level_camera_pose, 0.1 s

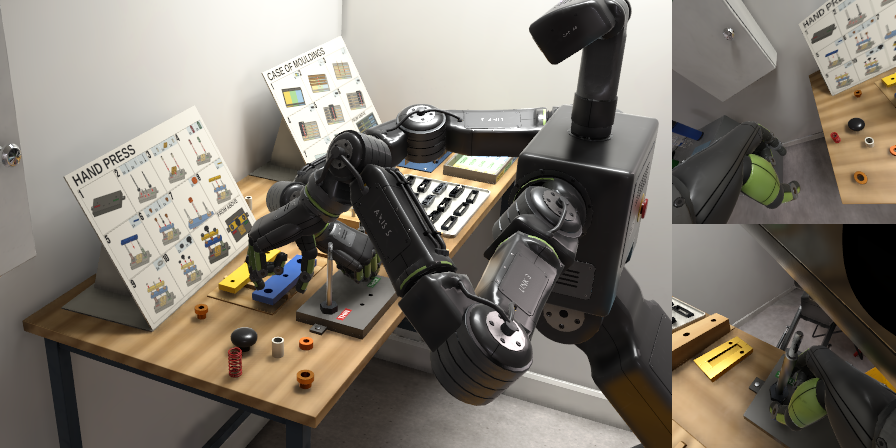R 61 791 1441, 12 90 41, 95 1 -31, 19, tips 15 23 124, 15 70 125, 7 44 74, -10 41 66, -21 39 60. L -64 598 1054, 0 100 1, 99 0 -10, 26, tips 15 -18 124, 15 -75 125, 6 -43 74, -10 -40 66, -22 -39 60. Base. Camera 828, 1 43 90, 100 -2 0
R515698610512590541595501469019t500500500i500500500m500500500r500500500l500500500 L484649514500600501599500490026t500500500i500500500m500500500r500500500l500500500 B500500500

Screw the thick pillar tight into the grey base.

R515698610514590541594501467015t500503500i500495500r500500499l501501499 Lt500501500
